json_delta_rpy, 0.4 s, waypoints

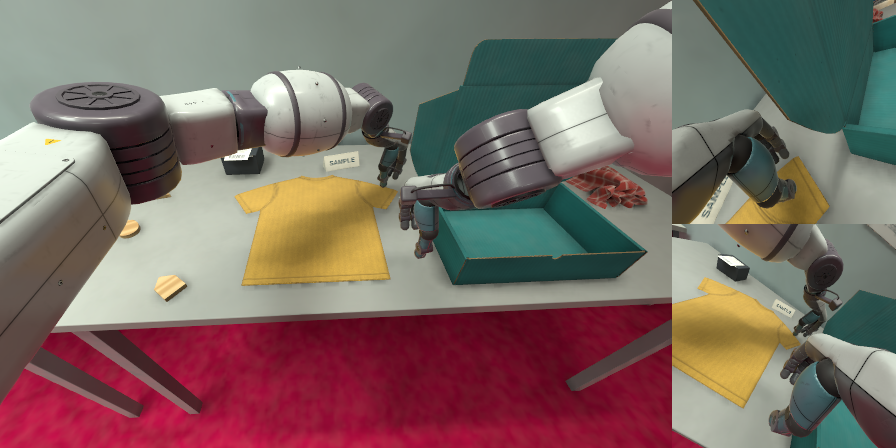R 602 -195 128, 0 -2 -100, 100 -2 0, 56, tips 22 20 153, 30 97 155, 6 97 154. L 901 -222 73, 0 0 -100, -74 67 0, 37, tips 21 -31 153, 30 -87 155, 6 -89 154. Base. Head -5 42. Camera 247 -8 492, 74 -7 -67, -9 -100 0

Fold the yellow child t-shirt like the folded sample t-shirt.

{"right": {"position": {"x": 24.5, "y": 42.5, "z": -64.6}, "rotation": {"roll": 0.9, "pitch": -0.2, "yaw": 1.0}, "grip": 0.36, "thumb": {"thumb_x": 0.0, "thumb_y": 6.2, "thumb_z": 0.0}, "index": {"index_x": 0.0, "index_y": -8.3, "index_z": 0.0}, "middle": {"middle_x": 0.0, "middle_y": -8.7, "middle_z": 0.0}}, "left": {"position": {"x": 0.4, "y": -6.3, "z": -25.6}, "rotation": {"roll": -0.1, "pitch": -0.1, "yaw": 0.0}, "grip": 0.27, "thumb": {"thumb_x": 0.1, "thumb_y": -2.0, "thumb_z": -0.1}, "index": {"index_x": 0.0, "index_y": 3.2, "index_z": -0.2}, "middle": {"middle_x": -0.1, "middle_y": 2.0, "middle_z": 0.0}}, "base": {"forward": 0.5, "left": 0.0, "turn_left": 0.0}, "head": {"pan": -0.1, "tilt": -0.1}}
